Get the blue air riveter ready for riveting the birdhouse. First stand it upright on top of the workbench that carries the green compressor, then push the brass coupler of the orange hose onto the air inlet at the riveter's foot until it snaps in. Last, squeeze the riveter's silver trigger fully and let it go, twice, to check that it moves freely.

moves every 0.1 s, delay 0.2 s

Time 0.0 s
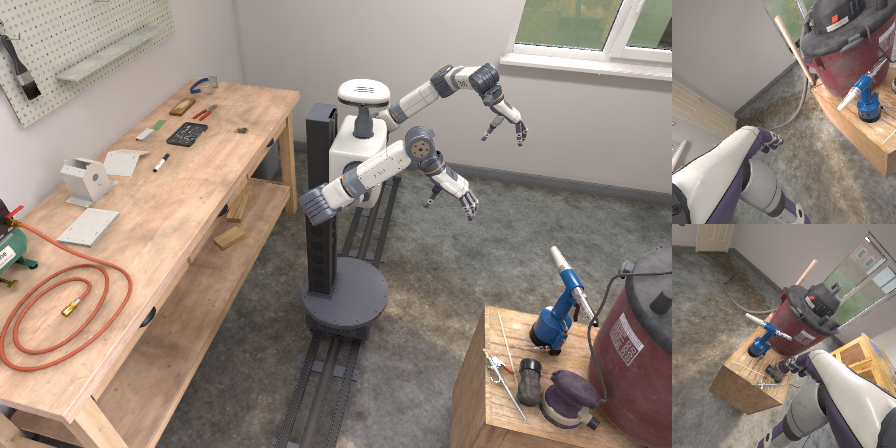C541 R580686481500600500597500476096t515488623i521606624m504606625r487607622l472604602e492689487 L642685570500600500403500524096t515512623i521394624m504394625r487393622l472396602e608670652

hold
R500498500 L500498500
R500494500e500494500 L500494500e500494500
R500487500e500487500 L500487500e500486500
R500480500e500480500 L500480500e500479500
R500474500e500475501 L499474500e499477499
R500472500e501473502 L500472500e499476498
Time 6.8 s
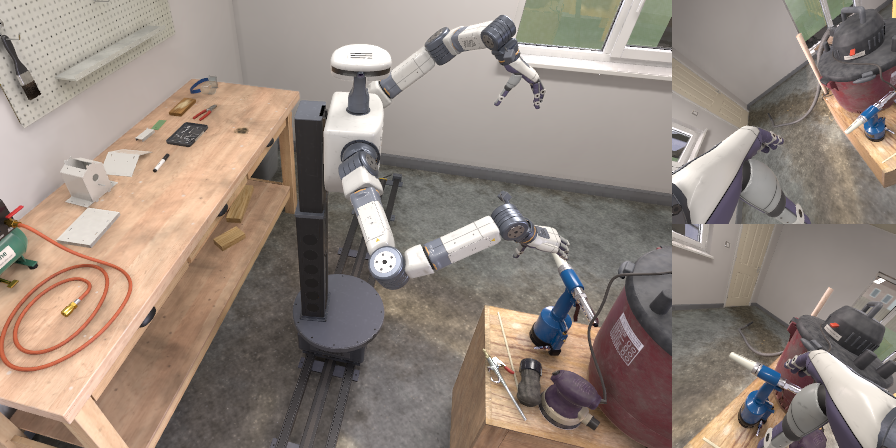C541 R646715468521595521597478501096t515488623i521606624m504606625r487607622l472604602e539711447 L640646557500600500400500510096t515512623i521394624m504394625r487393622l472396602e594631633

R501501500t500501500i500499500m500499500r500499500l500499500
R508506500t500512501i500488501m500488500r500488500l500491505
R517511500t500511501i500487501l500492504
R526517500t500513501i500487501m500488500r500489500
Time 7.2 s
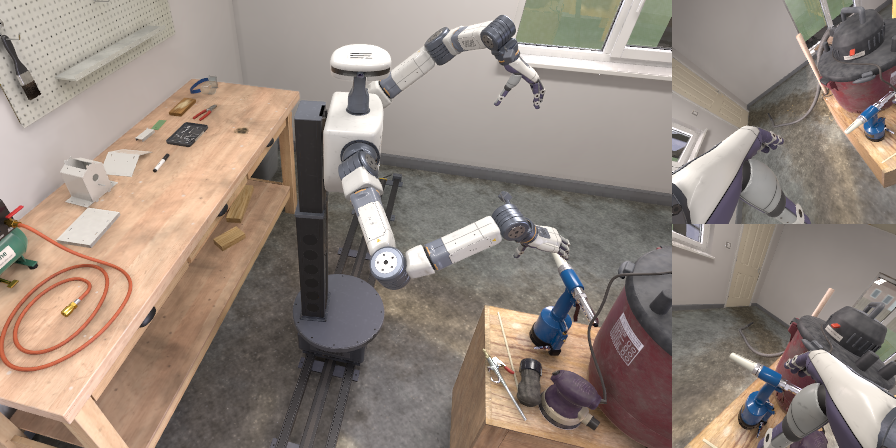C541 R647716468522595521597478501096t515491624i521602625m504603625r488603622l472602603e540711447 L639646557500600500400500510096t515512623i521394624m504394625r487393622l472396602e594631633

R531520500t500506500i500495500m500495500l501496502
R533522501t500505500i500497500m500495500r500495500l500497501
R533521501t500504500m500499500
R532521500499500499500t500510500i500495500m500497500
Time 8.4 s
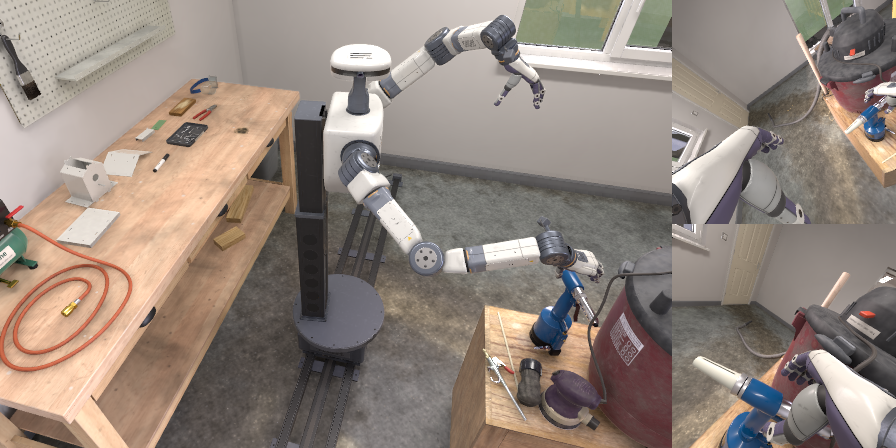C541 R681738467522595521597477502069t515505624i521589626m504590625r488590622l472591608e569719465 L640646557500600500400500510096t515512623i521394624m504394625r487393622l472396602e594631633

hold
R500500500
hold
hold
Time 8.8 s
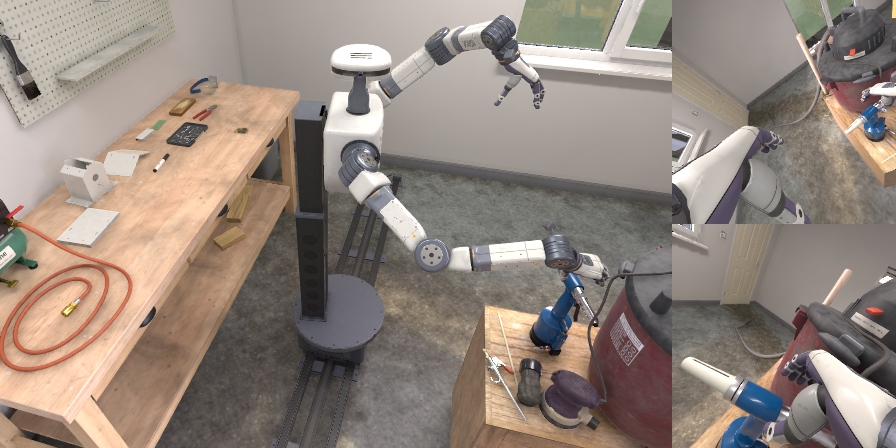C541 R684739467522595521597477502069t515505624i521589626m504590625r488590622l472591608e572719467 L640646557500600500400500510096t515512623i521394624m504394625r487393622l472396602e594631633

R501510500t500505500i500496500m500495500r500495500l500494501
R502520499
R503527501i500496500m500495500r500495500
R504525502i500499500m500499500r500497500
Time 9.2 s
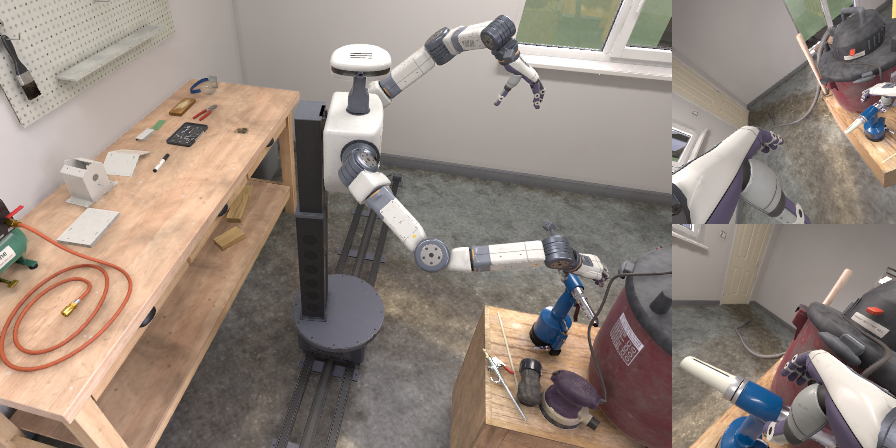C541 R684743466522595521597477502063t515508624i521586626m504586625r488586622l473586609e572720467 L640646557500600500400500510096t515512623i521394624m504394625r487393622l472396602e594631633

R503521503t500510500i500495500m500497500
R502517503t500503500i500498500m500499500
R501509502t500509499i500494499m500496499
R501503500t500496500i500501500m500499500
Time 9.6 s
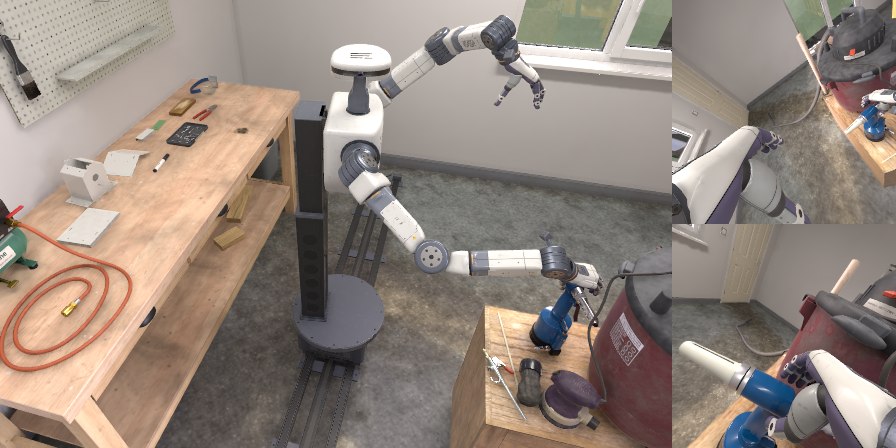C541 R686751467522595521597477502053t515515625i521582626m504583625r488584622l472585609e572723469 L640646557500600500400500510096t515512623i521394624m504394625r487393622l472396602e594631633

Rm500501500
Rm500501500
Rt500497500m500501500
Rt500505500i500495500m500495500r500495500l500496500
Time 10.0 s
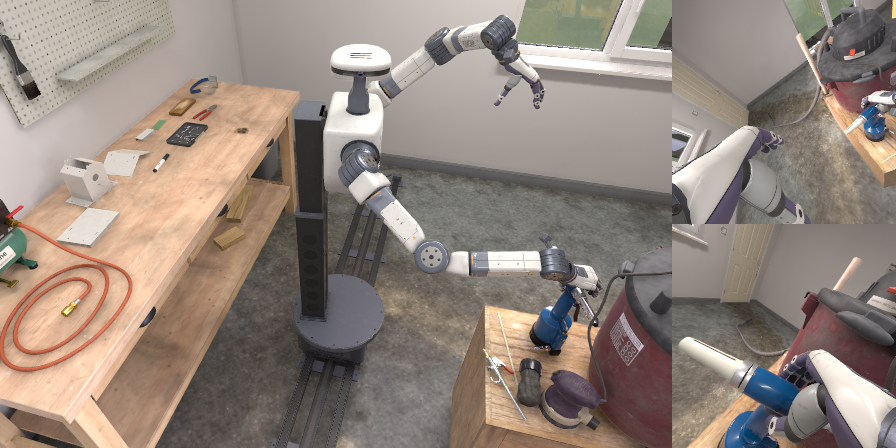C541 R686752467522595521597477502056t515512625i521583626m504583625r488583622l472585609e572724470 L640646557500600500400500510096t515512623i521394624m504394625r487393622l472396602e594631633

Rt500505500
Rt500505500m500495500r500495500l500496500
Rt500504500i500495500m500495500r500495500l500496500
Rt500504500i500495500m500495500r500495500l500496500
Rt500504500i500495500m500495500r500495500l500496500
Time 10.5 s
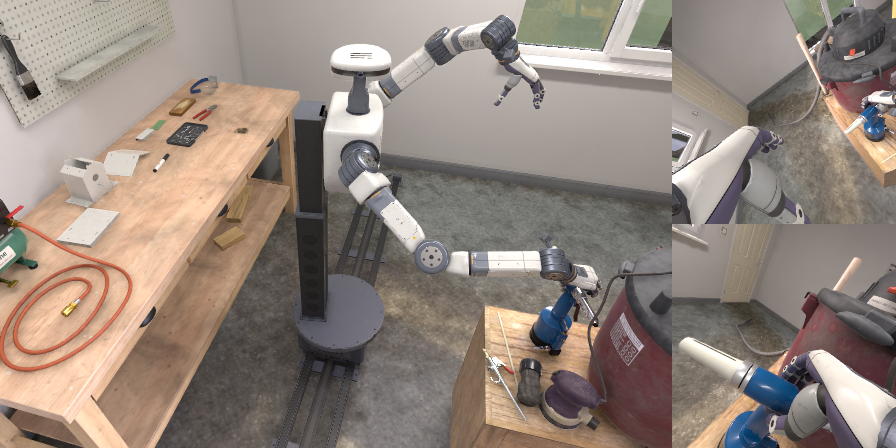C541 R686752467522595521597477502047t515516625i521578626m504578625r488578622l472581609e572724470 L640646557500600500400500510096t515512623i521394624m504394625r487393622l472396602e594631633

Rt500504500m500495500r500495500l500496500
Rt500507499i500496499m500499500r500495500l500494500
Rt501521495i500489497m500495498
Rt503533489i499482495m500492497
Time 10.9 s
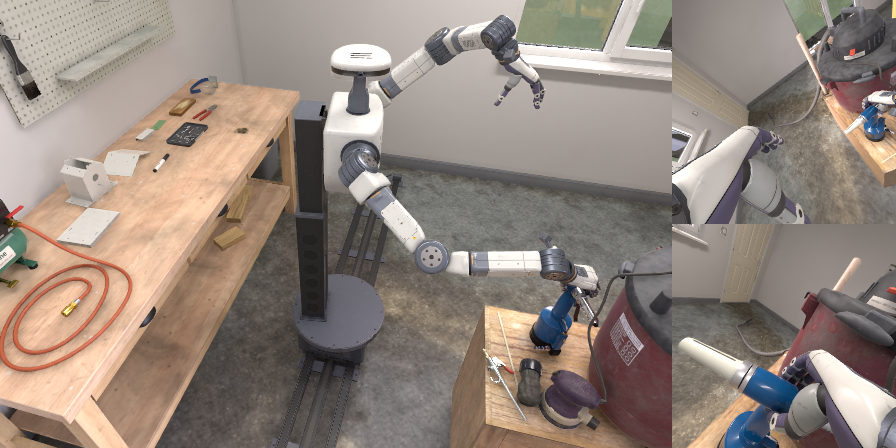C541 R686752467522595521597477502041t515519625i521575626m504574626r488572622l472575609e572724470 L640646557500600500400500510096t515512623i521394624m504394625r487393622l472396602e594631633

Rt503535488i499480495m500490497
Rt503535488i499478495m500488497r500498500l500498500
hold
Rl500498500
Rt504535487
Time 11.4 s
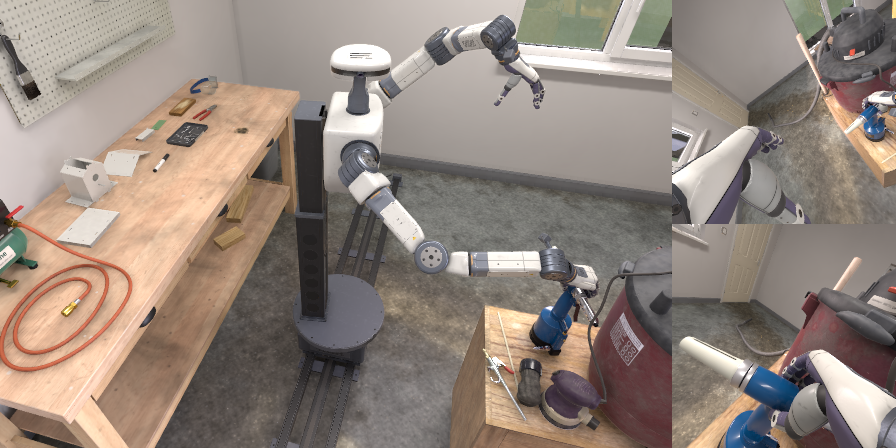C541 R686752468522595521597477502037t515522624i521574625m504573625r488568622l472570609e572724470 L640646557500600500400500510096t515512623i521394624m504394625r487393622l472396602e594631633

hold
R500495499
R500489500
R499479500r500495498
R497467500
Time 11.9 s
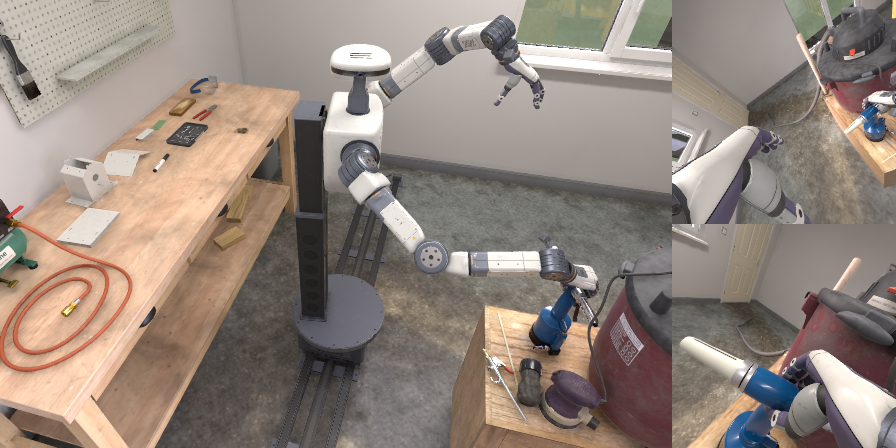C541 R686752467522595521597477502037t515521624i521574626m504573625r488568622l472569609e572724469 L640646556500600500400500510096t515512623i521394624m504394625r487393622l472396602e594631633

R493453501e497484489
R488440504500500499500e496481488
R484439510e495482487
R483441516e494485489
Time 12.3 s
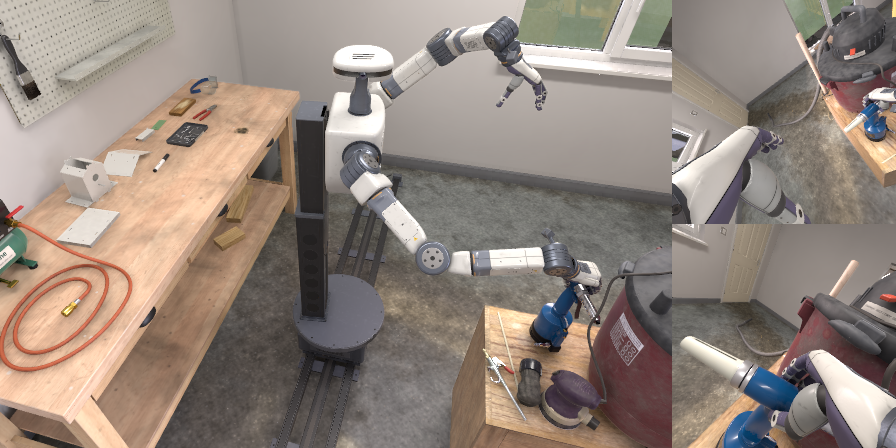C541 R685743467521595521597478502037t515521624i520573626m504572626r487567621l472569609e571720466 L641646556499600500400499510096t515512623i521394624m504394625r487393622l472396602e594631633

R481447520e493487490
R480446524e495486491
R479446525500500500500e497486493
R478446527e500485495
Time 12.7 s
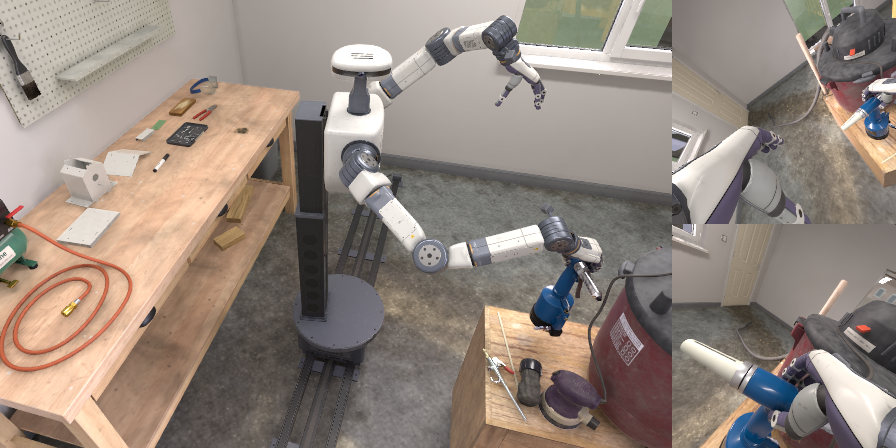C541 R679723473522595521597478501037t515520625i520573626m503572626r487566621l472569609e569715462 L640646556500600500401500510096t515512623i521394624m504394625r487393622l472396602e594631633

R479445526e503483497
R479446526e505481498
R479446526e507481500
R479446525e508480501
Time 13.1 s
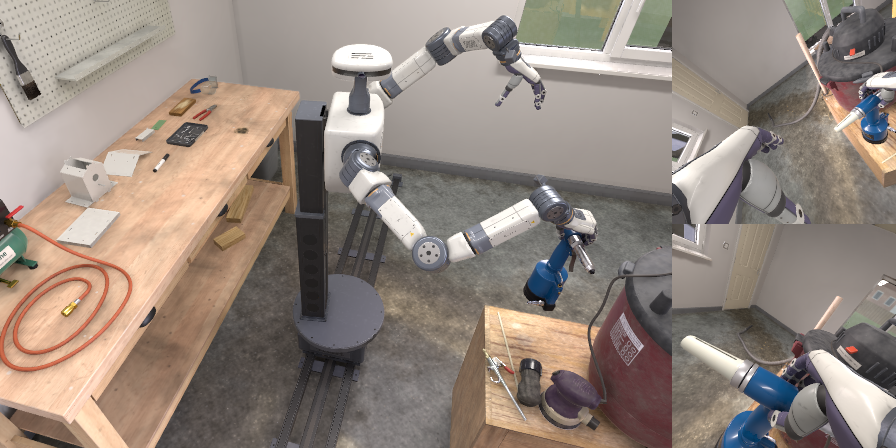C541 R671703484522595521597478501037t515520625i520573626m503572626r487566621l472569609e569709460 L640646556500600500400500510096t515512623i521394624m504394625r487393622l472396602e594631633

R480447525e510479503
R480449524e511478504
R482456521e509481504
R486465516
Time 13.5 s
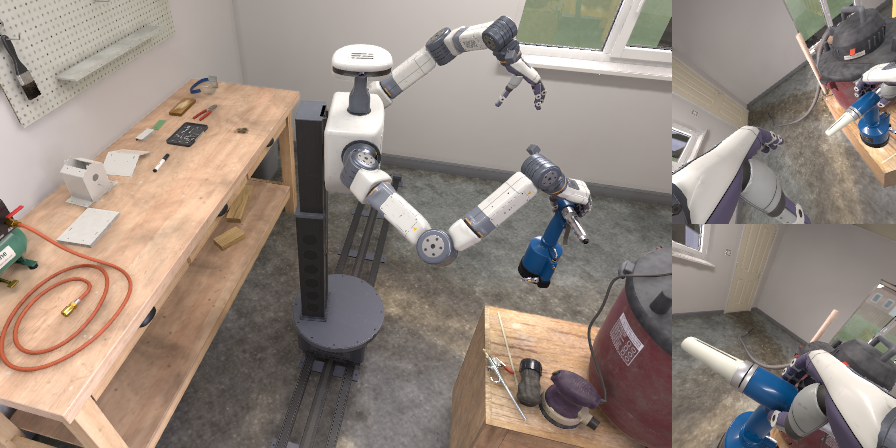C541 R664686493522595521597478501037t515520625i520573626m503572626r487566621l472569609e573702461 L640646556500600500400500510096t515512623i521394624m504394625r487393622l472396602e594631633

R491477509
R495486504
hold
hold
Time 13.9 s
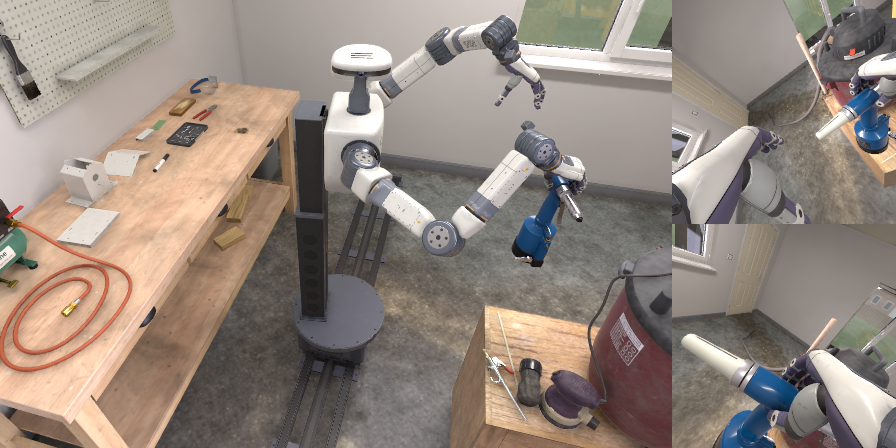C541 R660678498521595521597478501037t516520625i520573626m503572626r487566621l472569609e575697462 L640646556500600500400500510096t515512623i521394624m504394625r487393622l472396602e594631633

hold
hold
hold
R496492503
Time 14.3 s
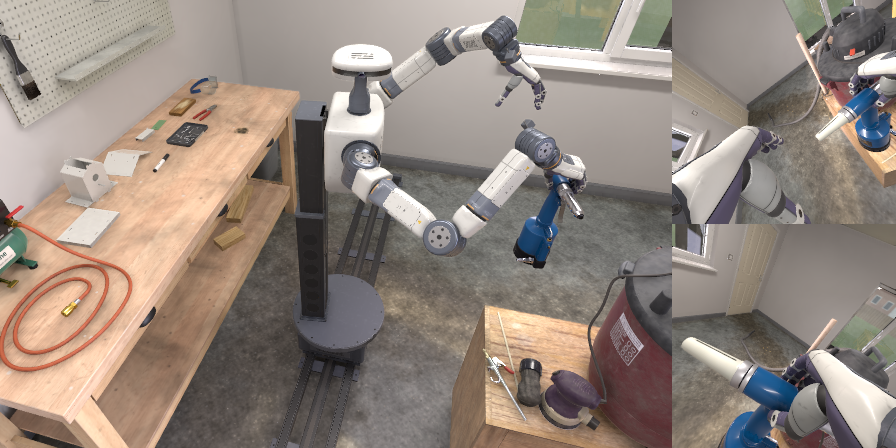C541 R660678497521595521597478502037t515520625i520573626m503572626r487566621l472569609e575697462 L640646556500600500400500510096t515512623i521394624m504394625r487393622l472396602e594631633

R495491503
R495491503
hold
R496493501
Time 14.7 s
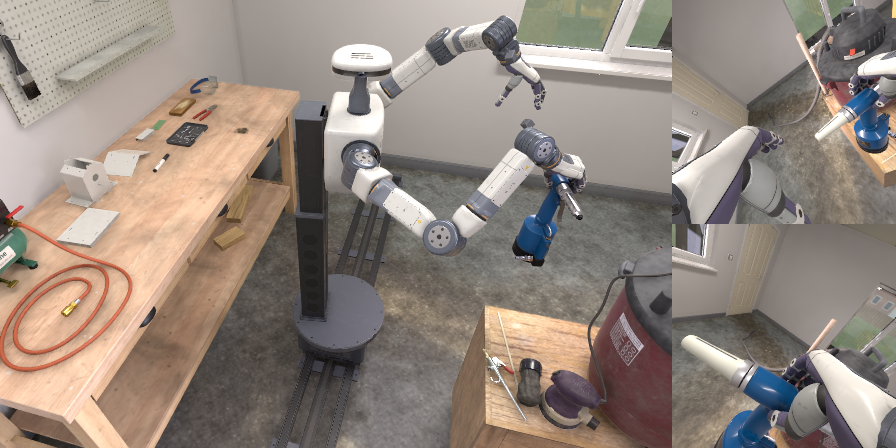C541 R660677498521595521597478502037t515520625i520573626m503572626r487566621l472569609e575697462 L640646556500600500400500510096t515512623i521394624m504394625r487393622l472396602e594631633

hold
hold
hold
hold
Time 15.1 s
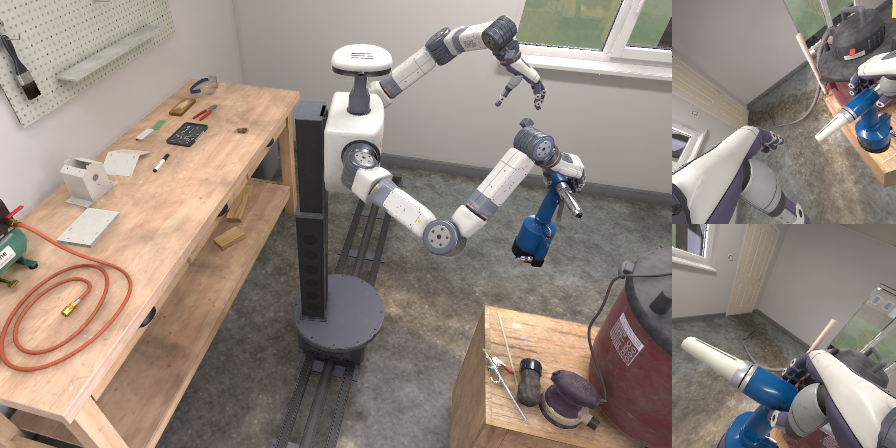C541 R660677498521595521597478502037t515520625i520573626m503572626r487566621l472569609e575697462 L640646556500600500400500510096t515512623i521394624m504394625r487393622l472396602e594631633

hold
hold
hold
hold
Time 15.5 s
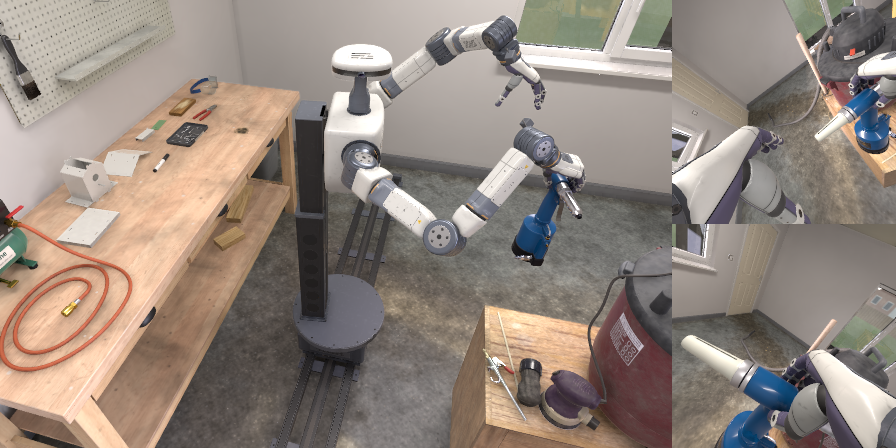C541 R660677498521595521597478502037t515520625i520573626m503572626r487566621l472569609e575697462 L640646556500600500400500510096t515512623i521394624m504394625r487393622l472396602e594631633

hold
hold
hold
B500500499
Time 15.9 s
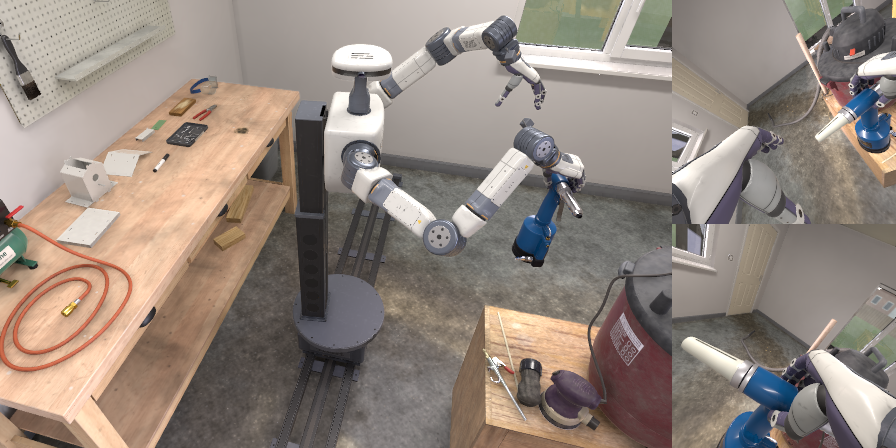C541 R660677498521595521597478502037t515520625i520573626m503572626r487566621l472569609e575697462 L640646556500600500400500510096t515512623i521394624m504394625r487393622l472396602e594631633

B500499495
B500497489
B500496481
B499494474
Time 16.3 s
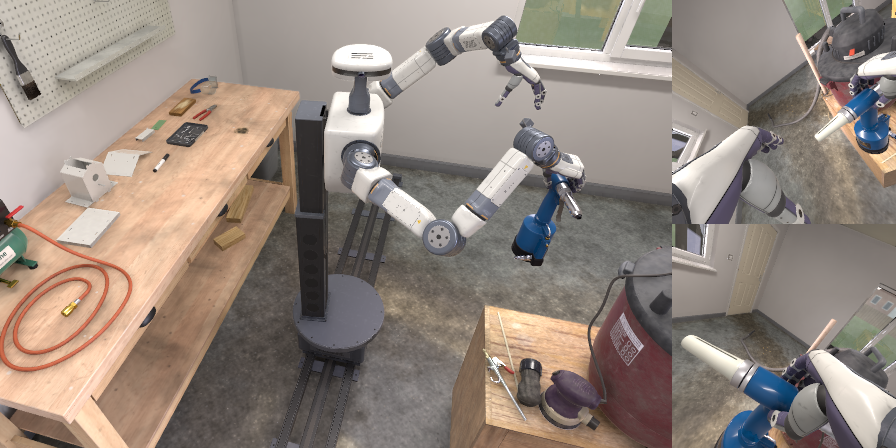C541 R659677497522595521597478501037t515520625i520573626m503572626r487566621l472569609e574697461 L640646555500600500401500511096t515512623i521394624m504394625r487393622l472396602e595631631

B499493468
B499491462
B499489455
B500487450
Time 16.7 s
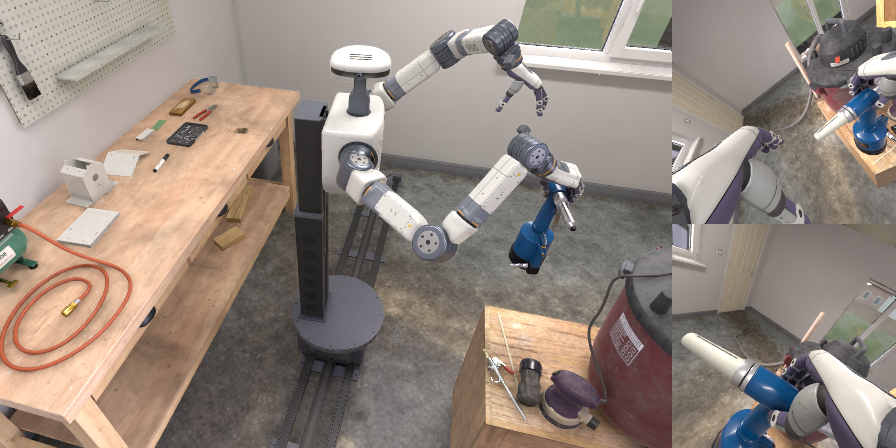C541 R651677483523595520597478493037t516520625i520573626m503572626r487566621l472569609e562697453 L637646543500600500402500518096t515512623i521394624m504394625r487393622l472396602e598631621

B500486445
B500484438
B501482433
B503480430
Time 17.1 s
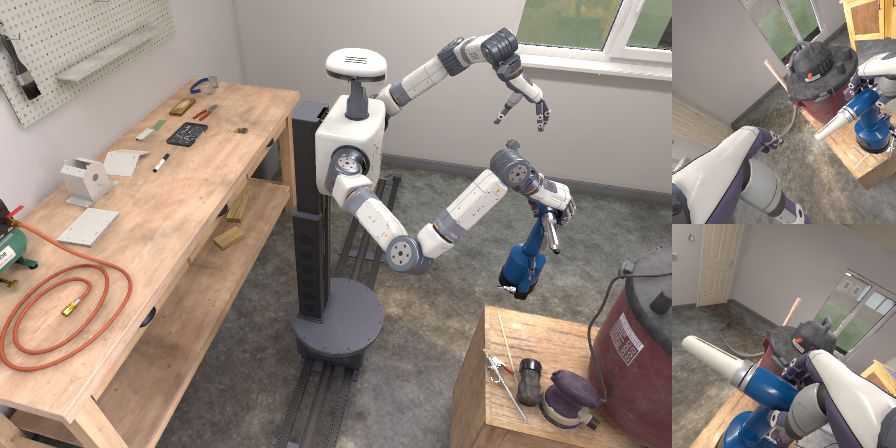C541 R634677458526595516595478479037t516520625i520573626m503572626r487566621l472569609e540697441 L629646519499600500405499533096t515512623i521394624m504394625r487393622l472396602e602631601

B504478425
B505477422
B506475418
B508475416
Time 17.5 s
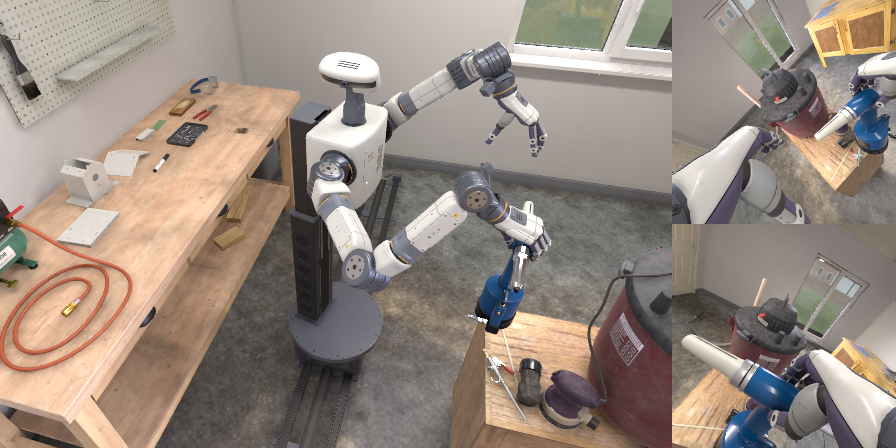C541 R605677426529595510589478460037t516520625i520573626m503572626r487566621l472569609e509697428 L612646487499600500414500551096t515512623i521394624m504394625r487393622l472396602e603631572

B511474413
R497493503500500501500 B513474412
B514474410
B516475409
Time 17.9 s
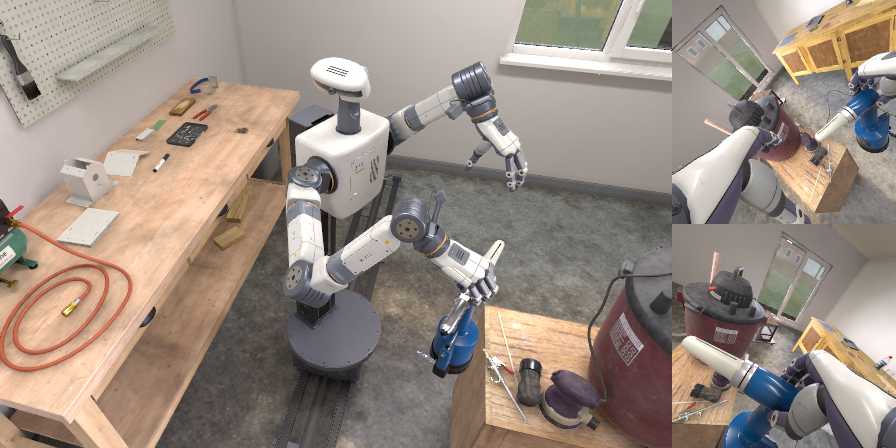C541 R565677395530595503577477440037t515520625i520573626m503572626r487566621l472569609e472697420 L586646453500600500429500570096t515512623i521394624m504394625r487393622l472396602e598631537

B518477410
B519477411
B520479412
B521481412
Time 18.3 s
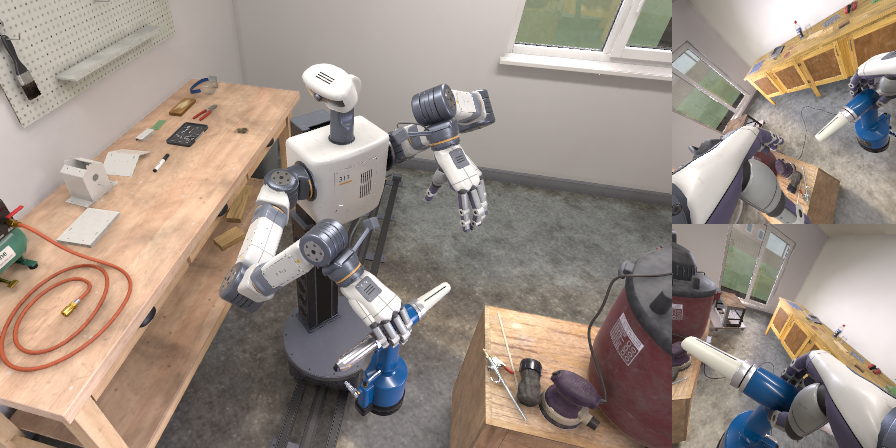C541 R513677370529595494556478420037t515520625i520573626m503572626r487566621l472569609e435697420 L550646419500600500452499588096t515512623i521394624m504394625r487393622l472396602e587631501

B521483412
B521485416
B521487419
B521488422
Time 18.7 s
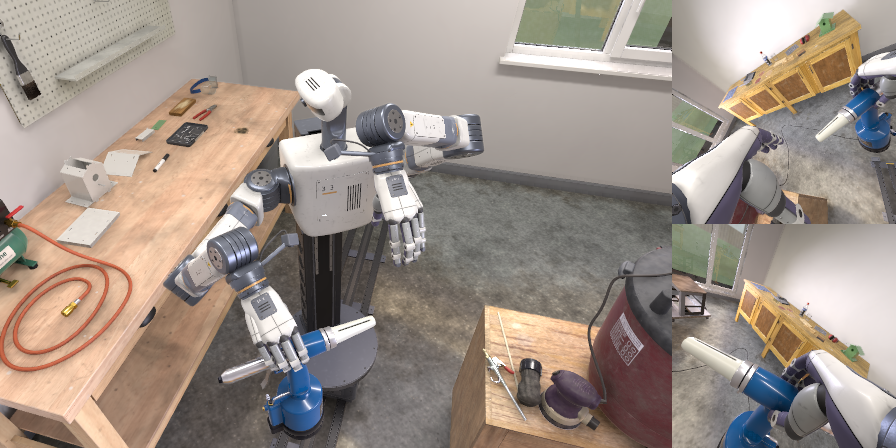C541 R467677361527595488535478409037t515520625i520573626m503572626r487566621l472569609e405697429 L515646400500600501475499597096t515512623i521394624m504394625r487393622l472396602e571631470

B519491427
B519493430
B517494435
B515495440
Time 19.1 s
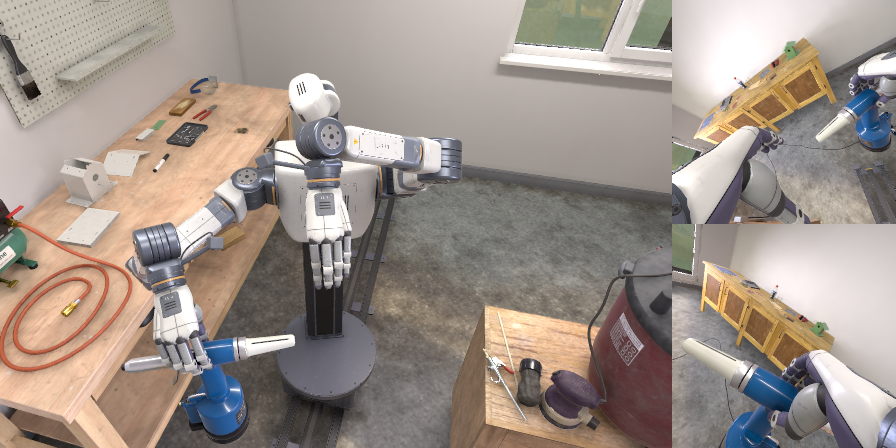C541 R433678362524595483517478404037t515520625i520573626m503572626r487566621l472569609e382697442 L487646391500600501494499600096t515512623i521394624m504394625r487393622l472396602e553631446

B513497446
B512498451
B510498458
B509499463
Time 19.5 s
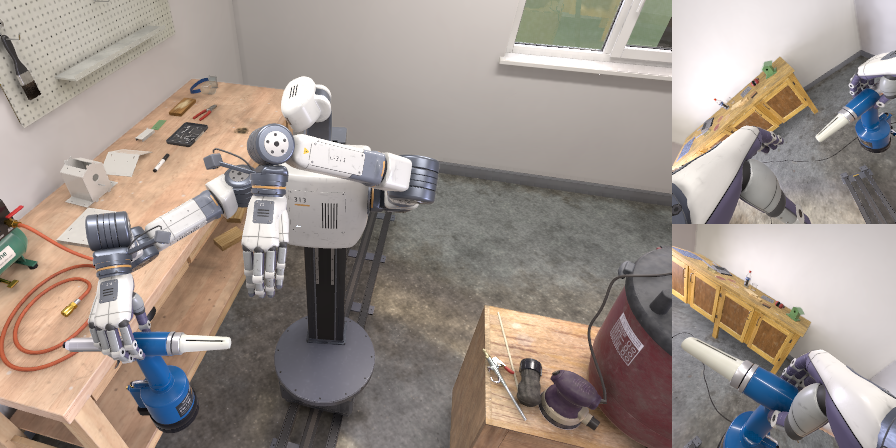C541 R402677370521595478500478402037t515520625i520573626m503572626r487566621l472569609e369697455 L461646388500600500512500599096t515512623i521394624m504394625r487393622l472396602e539631432

B507500470
B505500476
B504499483
B502500490
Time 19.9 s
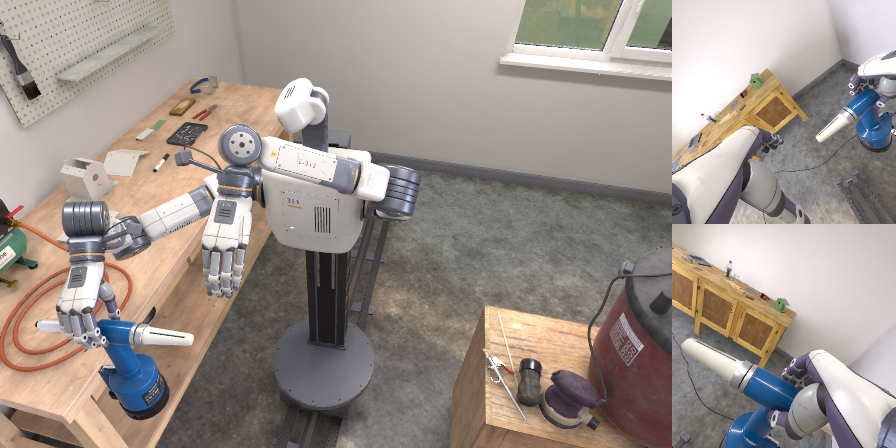C541 R389677375519595477491478403037t515520625i520573626m503572626r487566621l472569609e363697463 L449646388500600500520500598096t515512623i521394624m504394625r487393622l472396602e530631425

B501500495
B501500495
B502500491
B504500483
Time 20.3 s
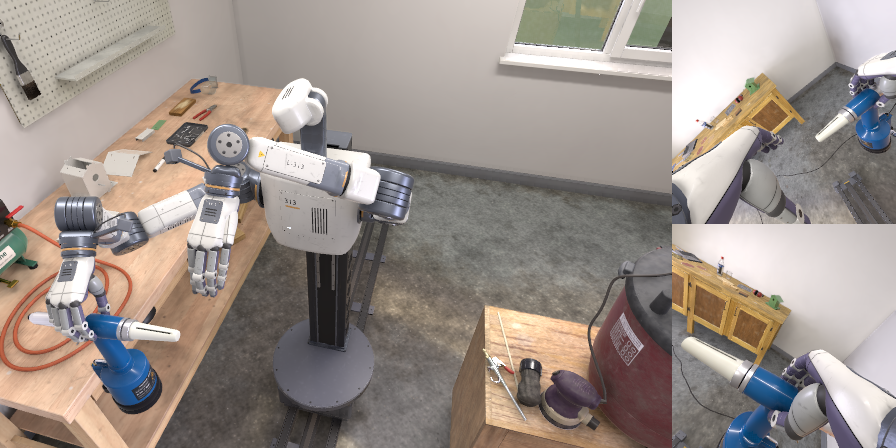C541 R385677377518596477489478403037t515520625i520573626m503572626r487566621l472569609e361697466 L446646389500600500523500597096t515512623i521394624m504394625r487393622l472396602e528631424

B506500476
B508500469
B509500462
B510501456
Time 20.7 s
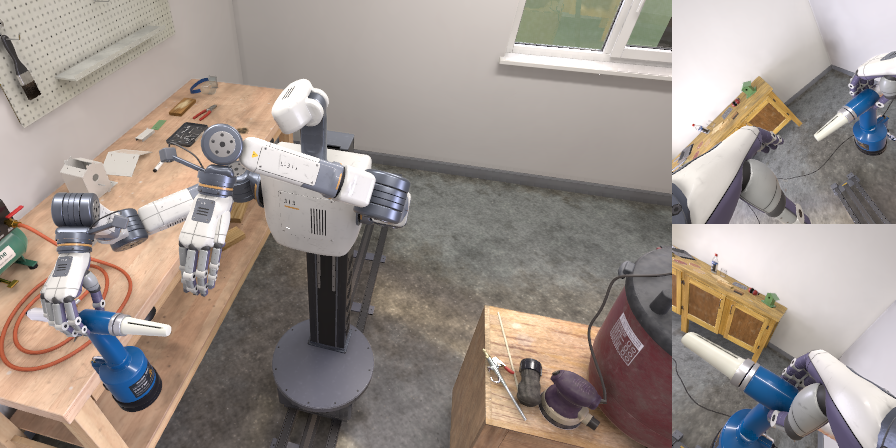C541 R377677382517595475482478404037t516520625i520573626m503572626r487566621l472569609e358697472 L437646390500600500529500596096t515512623i521394624m504394625r487393622l472396602e521631420

B512501450
B514502445
B516503440
B518503435
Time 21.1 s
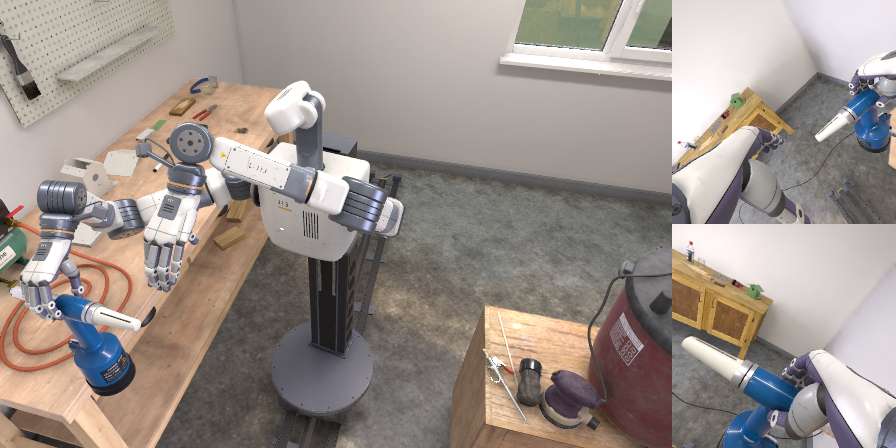C541 R358677394513595473469478407037t516520625i520573626m503572626r487566621l472569609e352697486 L419646394500600500542500591096t515512623i521394624m504394625r487393622l472396602e507631412

B520504429
B521506426
B522508422
B523510419
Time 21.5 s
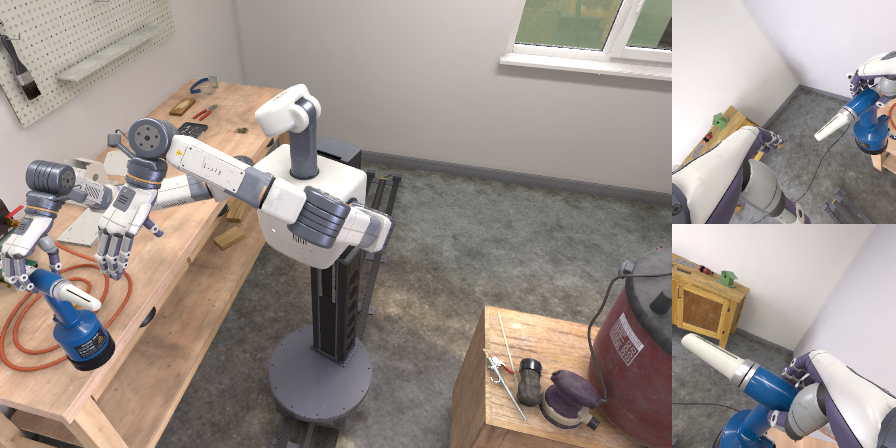C541 R339677411508595471454478414037t516520625i520573626m503572626r487566621l472569609e348697505 L399646400500600500557500582096t515512623i521394624m504394625r487393622l472396602e486631402

B524512416
B525513413
B524515412
B523517411
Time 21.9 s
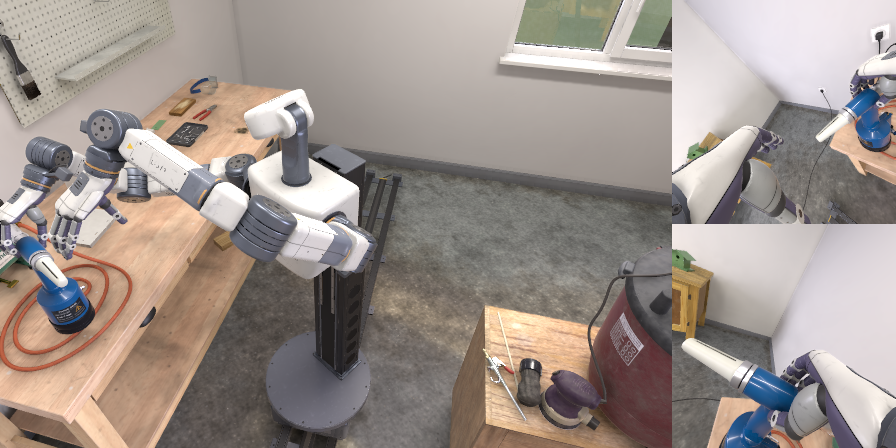C541 R318677442500595470433478429037t515520625i520573626m503572626r487566621l472569609e351697528 L373646416500600500576500564096t515512623i521394624m504394625r487393622l472396602e460631395

B523519410
B522521409
B520522410
B519523411
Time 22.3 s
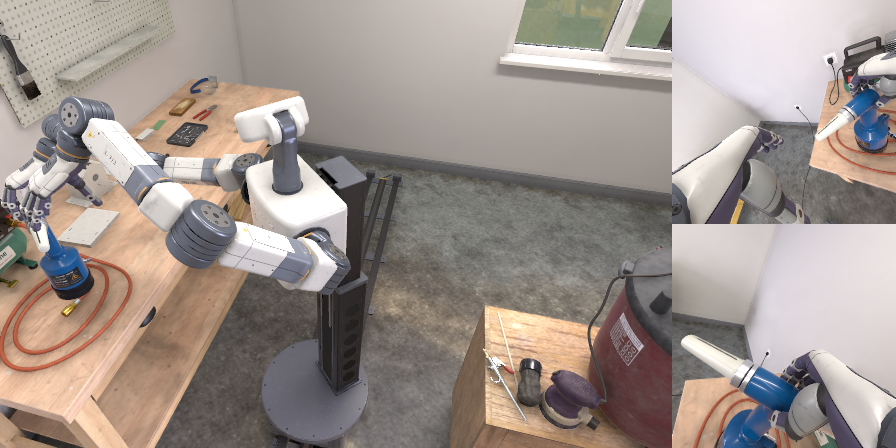C541 R308677470494595471419478446037t515520625i520573626m503572626r487566621l472569609e362697549 L356646432500600500589500546096t515512623i521394624m504394625r487393622l472396602e433631393

B517523412
B514523414
B512523418
B510523420
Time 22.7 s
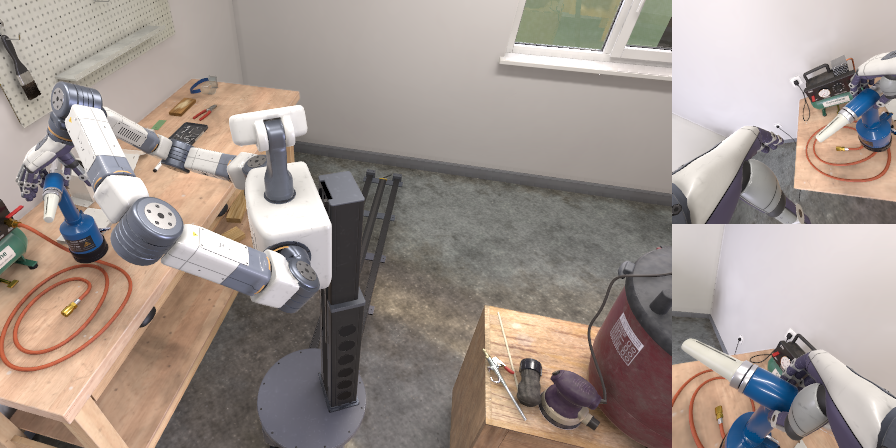C541 R308677503487595473408478468037t515520625i520573626m503572626r487566621l472569609e380697565 L345646454501600500598499522096t515512623i521394624m504394625r487393622l472396602e411631396

B509522423
B507520427
B505519430
B503517435
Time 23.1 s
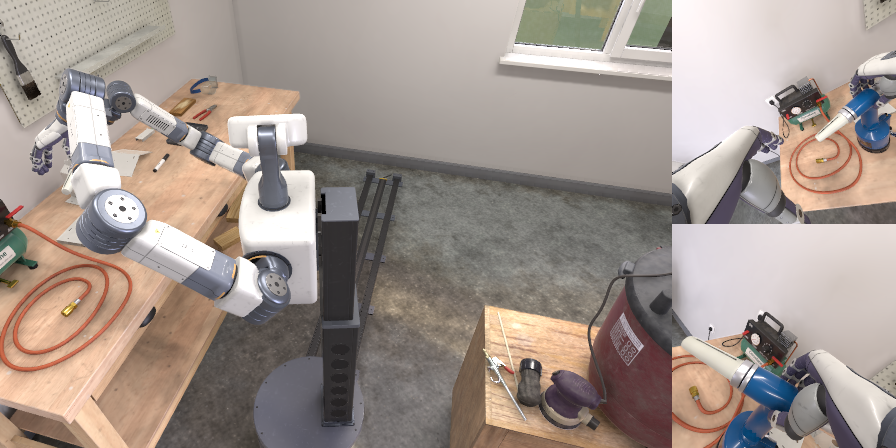C541 R318677531481595477403478489037t515520625i520573626m503572626r487566621l472569609e402697575 L343646475500600500600500499096t515512623i521394624m504394625r487393622l472396602e394631404

B503516440
B502514446
B501512452
B500510458
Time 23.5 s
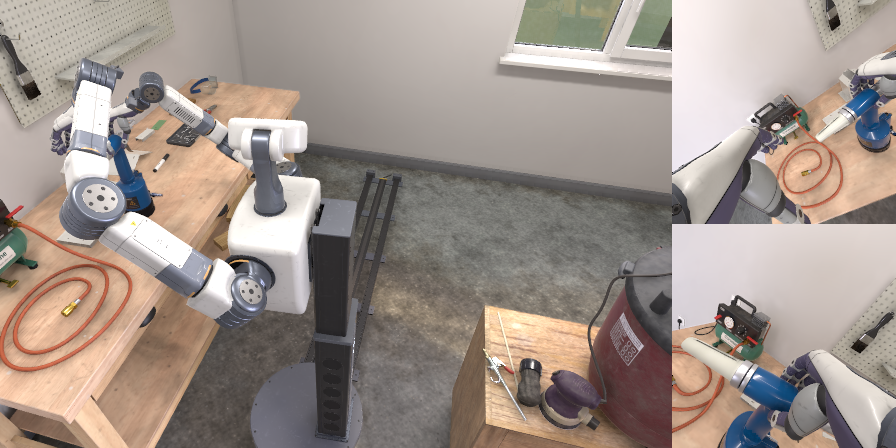C541 R332677552477595481403478507037t515520625i520573626m503572626r487566621l472569609e422697580 L347646492500600500598500481096t515512623i521394624m504394625r487393622l472396602e384631412

B500509465
B500507471
B499506476
B499504483
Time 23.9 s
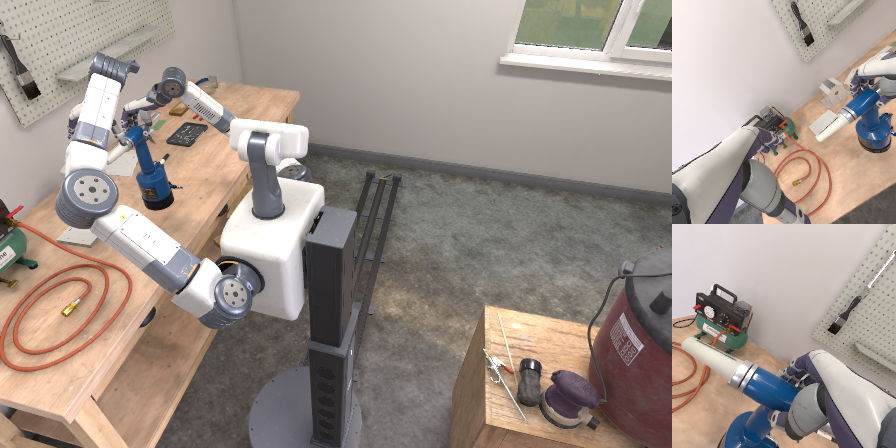C541 R345677564475595484404478519037t515520625i520573626m503572626r487566621l472569609e435697581 L351646503500600500595500469096t515512623i521394624m504394625r487393622l472396602e380631419

B500502491
hold
hold
hold
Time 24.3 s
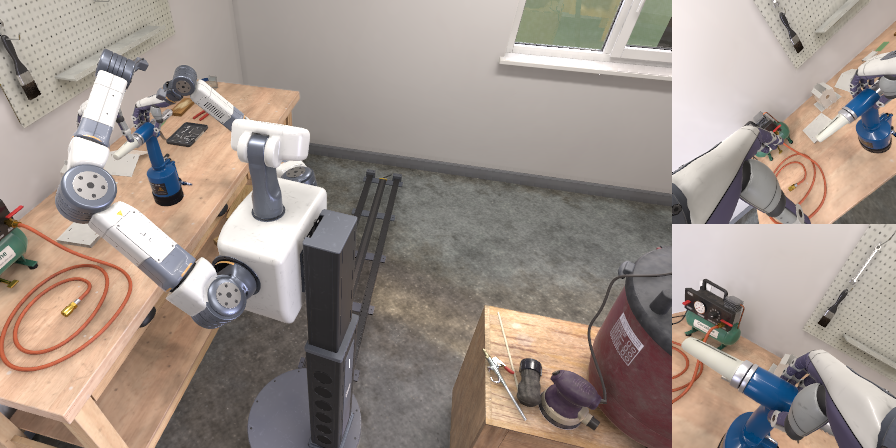C541 R349677567474595485405478523037t515520625i520573626m503572626r487566621l472569609e439697581 L353646506500600500594500466096t515512623i521394624m504394625r487393622l472396602e379631421

hold
hold
hold
hold
